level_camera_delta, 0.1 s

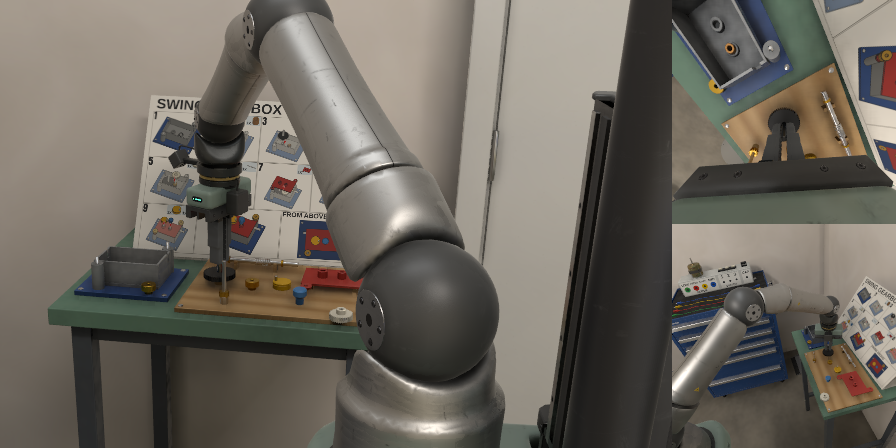R -169 452 1201, 0 100 1, 48 0 88, 7. Base. Camera 502, 1 31 95, 100 -4 0

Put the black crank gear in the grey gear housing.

R488469501500503500493 B500500500
